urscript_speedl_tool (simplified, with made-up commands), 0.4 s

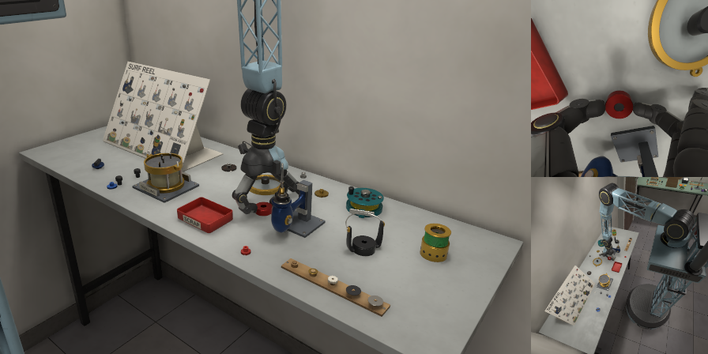R -7 604 1061, 0 100 0, 83 1 56, 42, tips 0 -34 158, 30 121 160, 0 31 160, -30 122 159. Base. Camera 619, 0 44 90, 100 0 0

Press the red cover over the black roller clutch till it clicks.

speedl(in_tool([0.000, 0.000, 0.000, 0.00, 0.00, 0.00]), a=5)
rq_move(215)
set_thumb([0.000, 0.011, -0.004])
set_index([0.000, -0.008, 0.006])
set_middle([0.000, -0.010, -0.005])
set_ring([0.000, -0.008, 0.005])
set_base([0.000, 0.000, 0.000])
